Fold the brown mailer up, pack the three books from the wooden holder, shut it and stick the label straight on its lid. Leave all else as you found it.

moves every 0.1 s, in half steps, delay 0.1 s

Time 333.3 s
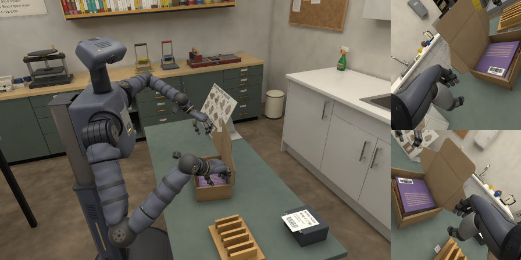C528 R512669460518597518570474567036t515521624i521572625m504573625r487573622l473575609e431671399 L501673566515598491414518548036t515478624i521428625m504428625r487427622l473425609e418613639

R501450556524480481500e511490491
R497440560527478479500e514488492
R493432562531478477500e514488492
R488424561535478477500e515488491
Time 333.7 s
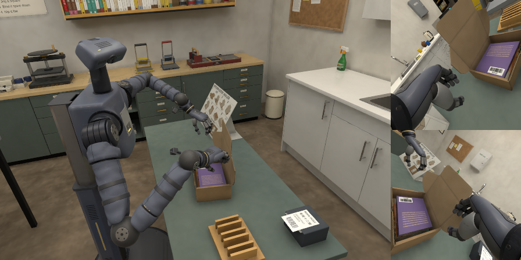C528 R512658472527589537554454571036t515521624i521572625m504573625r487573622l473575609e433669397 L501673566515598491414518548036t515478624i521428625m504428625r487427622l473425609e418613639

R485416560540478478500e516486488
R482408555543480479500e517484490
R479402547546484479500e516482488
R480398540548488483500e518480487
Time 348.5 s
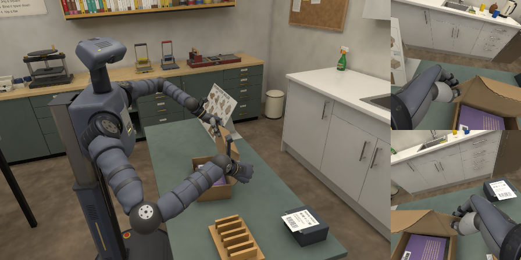C528 R537670472492567574597521492000t515537624i521549625m504551625r487552622l473549609e455643387 L524668549527572436418481445000t516459625i520446625m504447625r487449622l473450609e440621629

R483496503496524500500 L498500501500498500500
R481496504496524500500 L497500499500490500500
R483496506496524500500 L496500498503486501500
R482496509496524500500 L496500498503486501500
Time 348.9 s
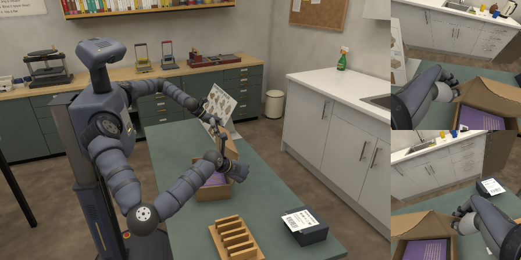C528 R535669472504570572595520475000t515537624i522549625m504551625r488552622l473549609e453644386 L523668549528572437419482444000t516460625i520446625m504447625r487449622l473450609e440621629

R478496511495524499500 L495500496503486501500
R478496513495524499500 L494500494503486501500e517500490
R478496518496524500500 L492500491503486501500
R478496522496524500500 L492500486503486501500
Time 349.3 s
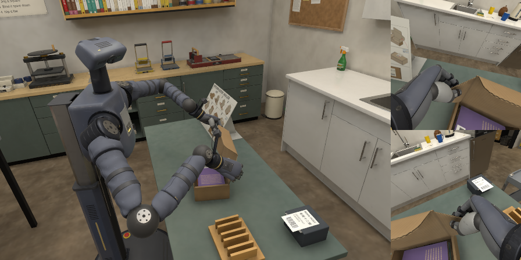C528 R531669472518572567589518458000t515537624i522549625m504551625r488552622l473549609e453647387 L522668549534574442426483435000t516459625i520446625m504447625r487449622l473450609e443622627

R476496526496524500500 L491500485503486501500
R475496529496522500500t501513495i498491496m500497498 L490500483501488502500t501484494i500508497m500504498r500502499
R476494526497516502500t500504499i499497499m500499500r500501500 L486498485500490500500t500495498i500503499m500501499r500499500
R477492521498508501500t500499500i501500500m500502500r500503501l500501500e515506517 L483496487500492500500t500501500i500500499m500499500r500498500l500499500
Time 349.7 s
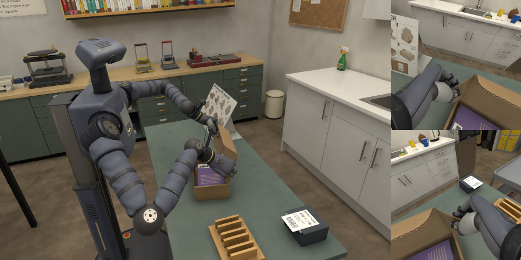C528 R527668475530574560579516441000t516537624i521551626m504550624r488550621l473549609e456652394 L521667546539575447433485428000t516459625i520445625m504448625r488451621l473450609e447623624

R477492516498504501500t500498500i501501501m500504501r500505501l500503500 L480494486500494500500t500502500i500499500m500498500r500497500l500497500
R478492513500504500500t500500499i500499500m500502501r500502500l500501500 L481492484502496499500m500499500l500499500
R481494516500502500500t500499500i500499500m500502501r500502500l500502500 L484492481t500501500i500499500m500498500r500497501l500498500
R484496519t500496500i499500499m500505500r500505500l500505500 L489494481500500500500t500505500i500498499m500496500r500495501l500495500
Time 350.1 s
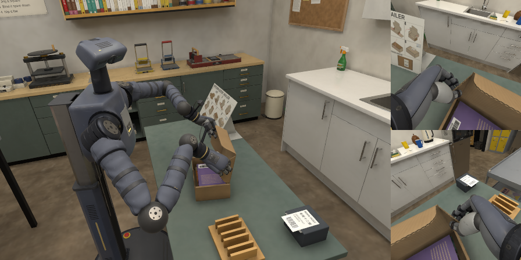C528 R523666478533575557575515436004t516535624i522555627m504553625r488554622l473551609e458653396 L517667544543576450437485424003t516462625i520442626m503446625r488448621l473448609e449624622

R487496522t499491501i500510498m500511500r500508500l499513501 L492494479t499511499i500491499m500490500r500491500l500490500
R487498522500500500500t499498501i499508498m500505500r500505500l500506500 L492496479t499504500i500498499m500496500r500494500l499492500
R488498523t500494500i499513494m500509500r500509500l500509500 L493496476t500508500i501493499m500492500r500489500l500492500
R490498522t500499500i499507496m500503500r500505500l500507500 L494496475t500504500r500492500l500492500e519498484
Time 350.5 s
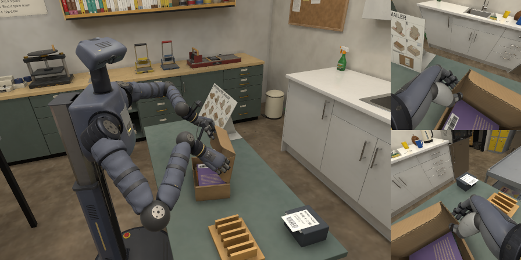C528 R520666481534575557575515435019t515529624i522565627m504561625r488560622l472560610e459655400 L515666541543576451438485423019t515469624i520432626m503438625r488441622l473439609e452625620

R493498523t500495500i499509497m500508500r500508500l500508500 L496498474t500506500i501494498m501493500r500492500l500491500
R492500526t500495500i500507499m500507499r500506500l500509500 L498498473i501499499
R493500527t500495500m500508499r500507500l500508500 L498498473t500505500i501498499m500495500r500495500l499494500
R495500519500496500500t500495500i500504501m501507499r500506500l500507500 L496496481t500506500i501500500m500495500r500495500l500494500
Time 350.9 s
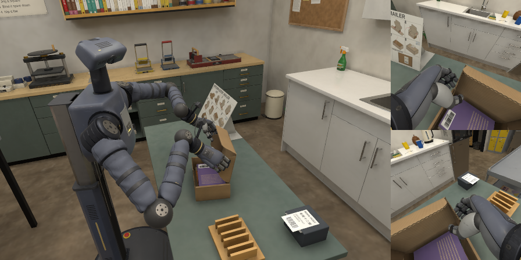C528 R519665485534575556575515435033t515525624i520577622m504570625r488569622l473569609e461657404 L515666536543576451438485423033t515475625i521423625m504431625r488431622l473430609e455626617

R494496478499490498500t500494500i501503501m500506500r500506500l500507500 L489492521499510498500t500507500i501499500m500493500r500493500l500493500
R492490437499480498500t500493500i501501501r500506500l500506500e456458412 L482486560501520497500l500495500
R492484425499472498500t500494500i501501501m500502501r500505500l500505500e443438394 L482480571502528496500t500505500i500498500m500495500r500494500l500495500
R495478438500466496500t500494500i500501502m500503501r500505500l500505500e443434406 L485478560502534496500t500504500i500497500m500496500l500496500
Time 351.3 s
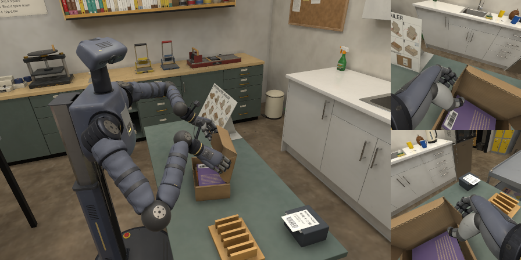C528 R518664481531575558579514440047t515518624i521583623m504578625r488576622l473578609e458653397 L513665540540576448433486427045t515482625i522420625m504424625r488424622l473422609e449624622

R500480449499464494500i500499502m500503500l500504500e447434420 L490480550501536495500t500505500i499497501m500496500r500495500l500496500
R504482456499462494500t500496500i500500501m500504500r500504500l500504500 L496482544501536495500t500504500i499499501m500496500l500496500
R509484464500464496500t500497500l500503500 L503484536501536495500t500504500m500496500r500496500l500496500
R510488473500464496500t500496500i500502500m500503500r500504500l500503500 L508488528502536496500t500504500i500499500m500496500r500496500l500496500
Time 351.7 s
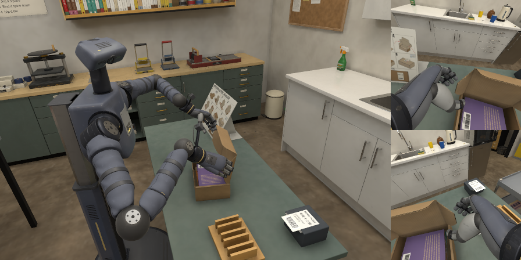C528 R517660469517575564592510463055t515512624i521583625m504582625r488582622l473584609e446639379 L510660551528575441416490447054t515487625i521416625m504419625r487418622l473417609e431616634

R515490482499464494500i500502500l500502500 L511490522502536496500t500504500i500498500m500497500l500499500
R518494487499464494500t500496500i500503500m500503500r500504500l500503500 L514492515501538495500t500504500i500497500m500497500r500497500l500497500
R520496490499464494500m500503500 L517494513501536495500i500497500m500497500l500498500e495480503
R519494493499464494500t500497500i500503500m500504500r500503500l500503499 L520496509501536495500t500504500i500496500m500496500r500496500
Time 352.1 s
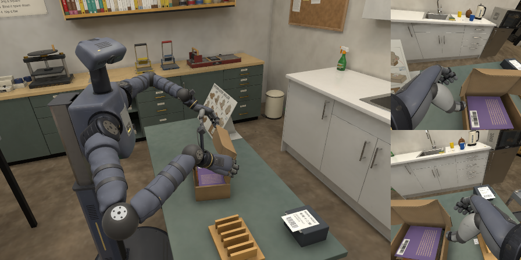C528 R519658465502575566599506489062t515508624i521585625m504585625r488586622l473588609e443631374 L511658556514576436404493472061t515491625i521415626m504415625r487414622l473413609e424613637

R520496495497464495500 L519496508501536495500
R520498498498464497500t500497500i500503500m500503500r500503500l500503499 L519498505504536495500t500503500i500497500m500497500r500497500l500498500
R521496499500464496500 L521496504504536495500
R522498501499464494500t500496500i500503500m500503500r500503500l500502499 L521496504501538495500t501503500i500497500m500497500r500497500l500497499
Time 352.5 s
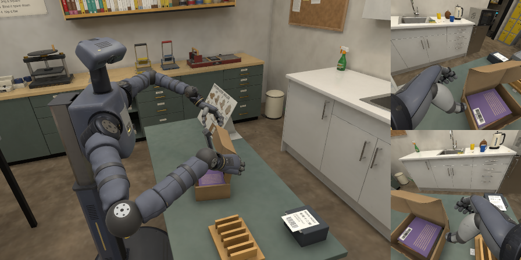C528 R523657464488576564599503516068t515505624i521588625m504589625r488589622l473591608e446630375 L515657558499576435400497497069t514495625i521411626m504411625r487411622l473411609e427610636

R523498503499464494500 L522498501501538495500i500498500l500497499
R521498504499464494500t500497500i500503500m500503500r500503500l500502499 L522500501501536495500t500503500i500497500m500497500r500497500l500496499
R522500505499464494500 L522500498501536495500
R523500507499464494500t501498500i500503500m500502500r500502500l499505498 L521500497501538495500t500503500i500498500m500498500r500498500l500498499
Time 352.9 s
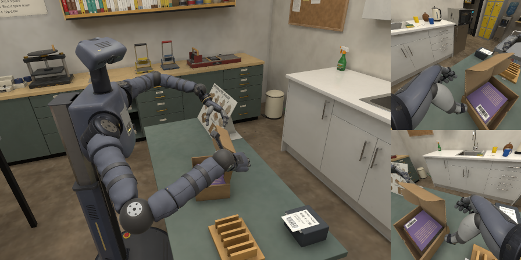C528 R527657464474577558591499541075t514502624i521591625m504592625r488592622l473591609e453634380 L519657558485577439403501524075t515498625i521408626m504408625r487408622l473406607e434613634

R524502509499462494500 L525500494503538493500
R525502511499464494500t500498500m500502500r500502500l499504498 L526502493503536493500i500499500m500498500r500498500e557510466
R525504515499464494500 L529506490502536496500i500499500e558508461
R526506517497464495500i500501500r500502500l499504498 L529506487502536496500t500501500i500498500l499497499
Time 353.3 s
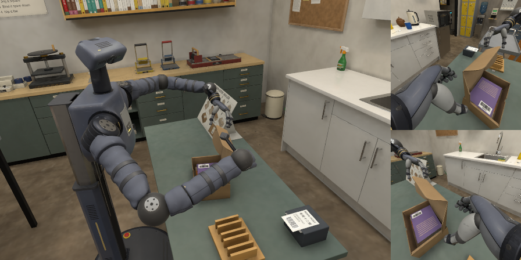C528 R532657466463579549576496564079t515500624i521594625m504594625r488594622l473593608e463637390 L524657558472579446413504550080t515501625i521406626m504406625r487406622l473406608e444616628

R527506518497464495500t500499500m500501500 L528506485501536495500
R526506517499466494500 L527506486501534495500
R514504512500478496500 L516504492502520496500
L505500497
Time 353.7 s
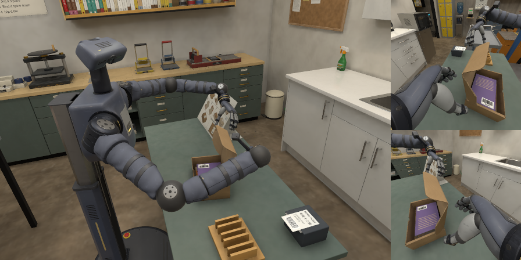C528 R537658469454581537556494582082t515498624i521595625m504595625r488596622l473593608e475636403 L530659555462581455430506571082t515502625i521404626m504405625r487405622l472404607e457619617

hold
L497498499500500500500
L500500500
hold
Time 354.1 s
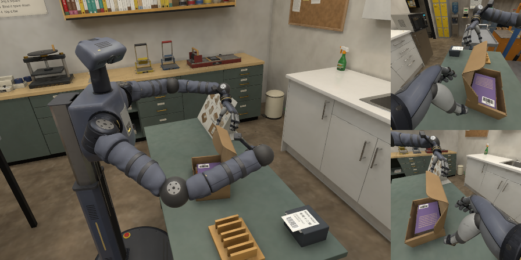C528 R537658470454581536553493584082t515498624i521595625m504595625r488596622l473593608e476636404 L530659555461581457432506573082t515502625i521404626m504405625r487405622l472404606e459619616

hold
hold
R495510515500494496500t500501500r500499500l499503499 L495512487501504497500t500498500m500501500
R491522531500486493500 L493524474500510496500t500493501i500503500m500502500
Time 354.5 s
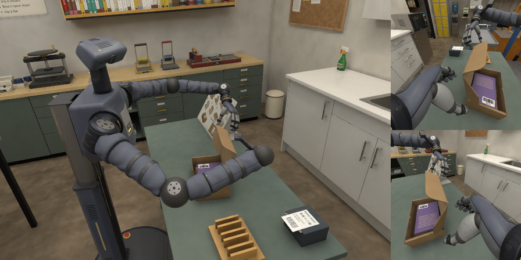C528 R538659470454581536554493584082t515498624i521595625m504595625r488596622l473593608e476636404 L531659555461581457432506573082t515502625i521404626m504405625r487405622l472404606e459619615

R490530538499484491500t500505501i500497500m500499500 L497532467500512496500t500499500i500501500m500501500
R491530536499486491500t500501500i499500500m501500500 L499530468500508496500t500502500m500499500
R491530536m500499500 L498530466m500499500
R490528534501496497500t500501500i500497500m500496500r500496500l500496501e500510512 L494526466t500498500i500503500m500504500r500503500l500504501e507508491
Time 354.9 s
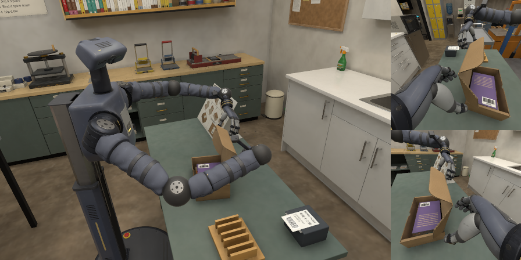C528 R536664477456584531544491589078t515501625i521594625m504595625r488595622l472596607e477639409 L530665549460582460437508577079t515499625i521406626m504406625r487405622l472404606e461622613

R479518527505500497500t500503500i500497500m500499500 L484516473495498496500i500504500r500504500l500504502
R469508519507506496500t500513501i500493501m500497500r500495500l500496502 L473506479493494492500m500505500l500502501
R468502512508518498500t500503500i500496500m500495500 L468502486493482492500t500498500i500504500m500504500r500504500l500504501
R475496508508526498500t500501500r500495500l500497501 L474496488493472492500t500498500m500505500r500504500l500506501
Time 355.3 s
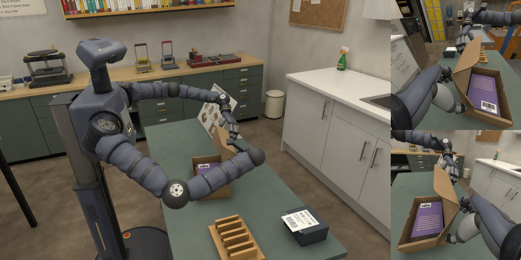C528 R532669482457584533544487589072t515505625i521591626m504593625r488591622l472592608e475642408 L527669543463583457436512576073t515498625i521409626m504410625r487408622l472407608e459625614

R478496506508530498500t501500499i500498499m500495500 L478496490492470491500i500504500m500504500r500504500l500505501
R481498507508530498500i500496500m500495500r500496500l500496500 L478498490492472491500t500493500i500504500m500505500r500504500l500505500
R481500507510528497500t501502500r500497500l500497500 L478500490489476490500t501491500i500504500m500504500r500504500
R480498505511526496500t501505500i500495500m500495500r500496500l500496500 L476500491488480488500t501497500i500501500m500501500r500506500l500503500
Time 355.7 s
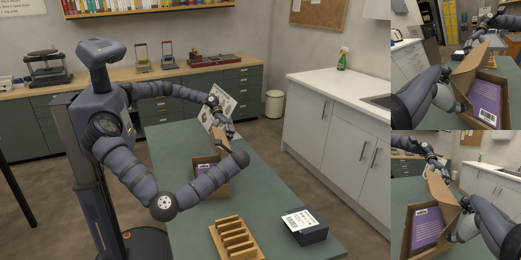C528 R528668485467583545561482577065t514506624i521586625m504586625r488586622l472588609e466646399 L523668540479582447423520561067t514496625i521413626m504415625r487413622l473414609e448625623

R477500504511522496500m500497500 L477502493488482488500t502487500i500507500m500503500
R479500503512518493500i500496500m500496500r500496500l500496500 L477502493488484488500t502475497i500513499m500506499
R480502505511514491500t502505500 L485500495493490492500t503472496i500515499m500507499
R477502504512512488500t502505500i500497500m500497500r500497500l500498500 L492500498497498495500t502474494i500523496m500511498r500502500l500502500
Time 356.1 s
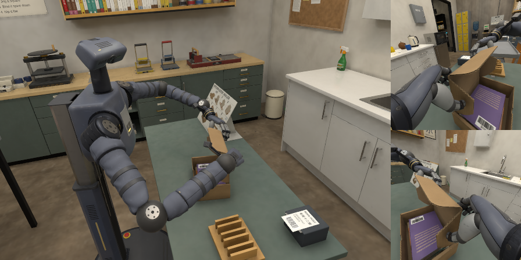C528 R524668486479580557572473564058t513508624i521581625m504581625r488582622l473583609e457648392 L519669538494578438418531548050t514484625i520417626m504420625r487419622l473417609e440626628

R471506501509506480500t502502500i500499500m500499500r500497500l500497500 L483504499501502486500t502487496i500518497m500513498r500510500l500510500e484504508
R465510500506500471500t503507500i500497500m500498500r500494500l500495500 L468512498502504473500t500497499i500509499m500507500r500510500e466514513
R460514499503496466500e455504476 L458516497503506466500t500502501i500498501m500497501r500501500l500500501e456528512
R460514499503496466500t502509500i500496500m500497500r500495500l500496500 L457518498503506466500t499501501i500496501m500493501r500494500l500494500e451540508
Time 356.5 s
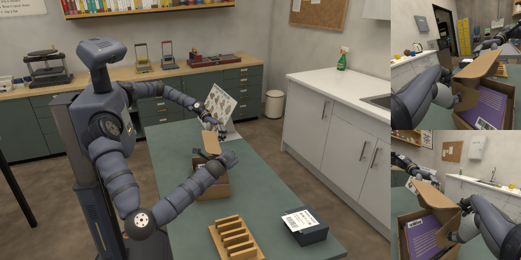C528 R519669486493578562570459559054t513510624i521578625m504579626r488577622l473579609e448651387 L515669538503578438422540547023t516468622i520429625m504433623r487427622l473425609e436628630

R462518499501494467500t502508500i500496500m500497500r500496500l500496500 L458522497503506466500t500502500i500496500m500493500r500492500l500493500e449546505
R464522498501494467500t502508499i500495499m500497499 L462524495503508466500t500499500i500499500m500498500r500497500l500498499
R466526497499492468500t502508499i500495499m500497499r500497500l500497500 L464528494505510466500t501500500i500499500m500498500r500498500l500498500
R464532498497488467500i500494499l500497500 L465530496506512468500i500501500m500501500r500501500l500501500
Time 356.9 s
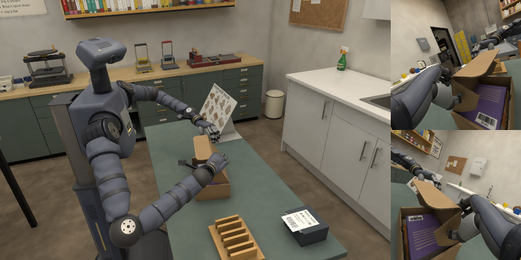C528 R511673486511577563555442560046t514514624i520576626m504575625r488572622l473574609e439653383 L507673538520577439437558552032t514471622i520423625m504426624r487420622l473418609e425637631

R464534498497486467500m500498500r500498500 L466534495506512468500m500502500r500503500l500503500
R468532498498488469500t501505500i500494499m500498500r500498500l500498500 L470532497508512470500r500505500l500505500
R481520500 L480520498505508481500
R493508500499498494500t501506500i501494500m500498500l500498500 Lt502497500
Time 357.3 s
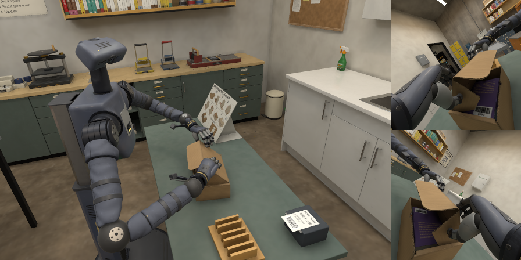C528 R505679485524573564534432565042t514517624i520575625m504573625r488569622l473571609e428660386 L501679537533574441456567560032t514473623i520423625m504427624r487423622l473421609e414649628

Rr500499500 Li501501500r500501500
Ri500493499 Lt502496500
Ri500494499r500499500
R498502501498498501500t501504499i500496499 L498498501t502499500i500498500m500497501r500497500l500497500
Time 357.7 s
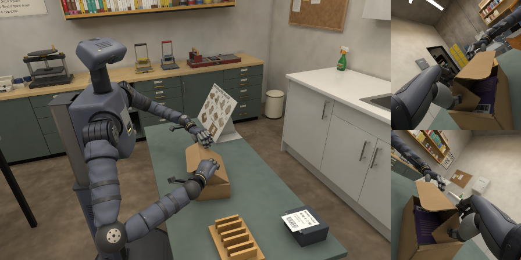C528 R504680485526573563532432566039t514518624i521574626m504571625r488568622l473569609e426661386 L500680537535573441459568561033t514473623i521423625m504428624r487425622l473423609e412650627

R499502498493492500500t500501500i500499500 L495484510t502501499i500495499m500495500r500495500l500495500
R497502495487484498500t500499500i500501500m500501500r500501500l500501500 L491468520499502503500t502499499i500497500m500498500r500498500l500498500
R497502495482480497500t500498500i500502500m500503500r500503500l500503500 L490466518503508512500t502512500i500491500m500491500r500492500l500492500
R499502494480480498500t500499500i501499500m500501500r500502500l500501500 L491476512507512524500t500524502i500485501m500484501r500485500l500486498e533440524
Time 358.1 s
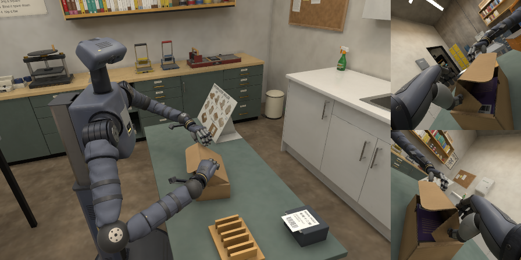C528 R504680484522576561528435571041t514517624i521576626m504571625r488567622l473569609e429659385 L499677539534573441458568561037t516473623i521420625m504424624r487422622l473419609e411647629

R499502494481482500500t500498500i501500500m500502500r500503500l500502500 L492480507510512532500t499523501i500489500m500485501e540438520
R499502494483482499500t500497500i501501500m500503500r500504500l500503500 L491480505512512532500t499514500m500491500r500492499l500494498e539446514
R497500495490488499500r500503500 L490480503514508531500t499506500
L490482503517504532500
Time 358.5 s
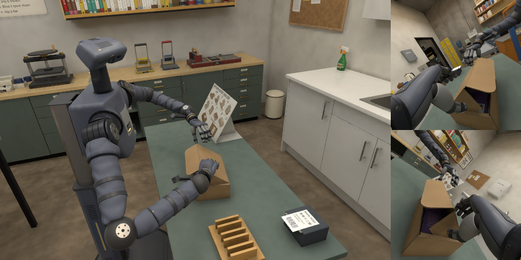C528 R503681483516583553516445582047t514515624i521580626m504574625r488571622l473572609e436655385 L496672541513582444452554569074t515497624i521407626m504408625r487407622l473405607e419635633

R497500499m500501500l500501500 L489482502519500531500t500501500
Ri501497500 L491482501520498530500
Ri501496500 L492484495522494529500
L497488490521492527500
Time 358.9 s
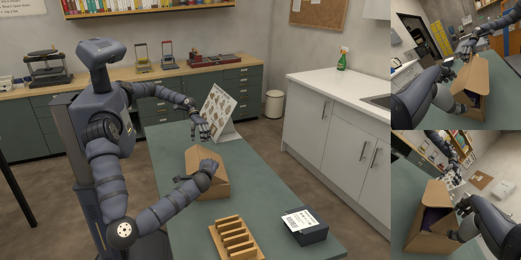C528 R503681483515584552515446583050t513513624i521581626m504576625r488573622l473574609e436655385 L493669542493589456442533575077t515499625i521407625m504407625r487407621l473405607e425628634

Ri501496500 L500494484521488527500
Ri501495499 L502496480522486524500
L504498479522484522500
L504498479524482521500
